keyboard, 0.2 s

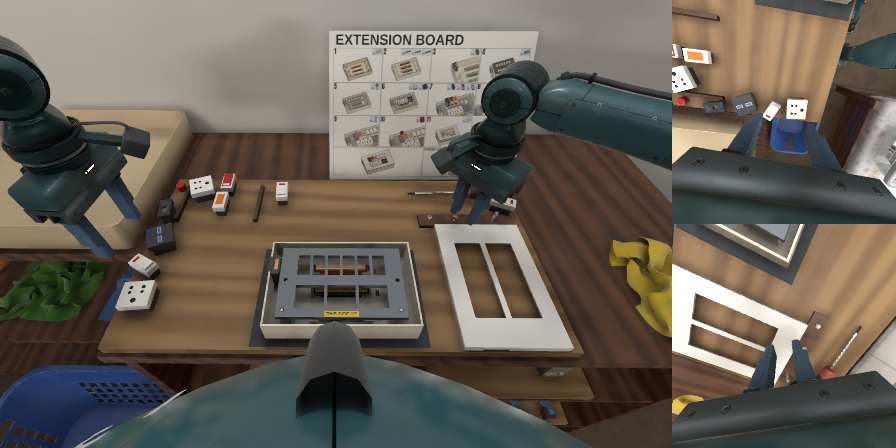R 220 405 383, 0 100 -1, -60 1 80, 23. L -298 341 289, 1 100 -1, -10 -1 -99, 58. Base. Head 0 49. Camera 505, 0 75 66, 100 0 0

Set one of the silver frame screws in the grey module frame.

R> a9 f8 w11 q12
